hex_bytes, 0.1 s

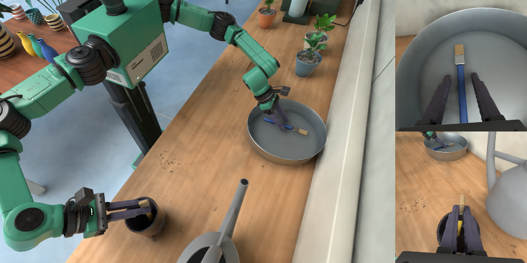R -175 519 133, 73 62 29, 36 1 -93, 9. L 293 660 477, 57 76 -32, -48 0 -88, 40. Camera 1584, -6 82 57, 100 8 0

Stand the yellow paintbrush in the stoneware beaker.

7BE7FF838800800800FFF800800800800800800801
